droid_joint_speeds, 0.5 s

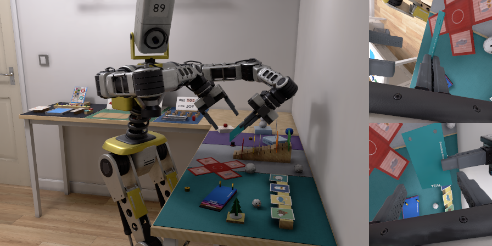R joints 97 19 -88 126 -119 81 -9, 381 45 220, 52 31 -79, 69 38 61, 82. L joints 97 25 -104 66 142 -98 -18, 433 86 195, -60 -37 -71, 60 38 -70, 1. Torso joints 398. Base. Camera 1053 -1013 512, -62 75 -24, 77 63 0

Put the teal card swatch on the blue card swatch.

[-0.09, -0.18, -0.15, -0.06, -0.37, -0.05, 0.11, 0.25, 0.01, -0.07, -0.04, -0.10, 0.07, -0.03, -0.04, 1.00, 0.000, 0.000, 0.000, 0.000]
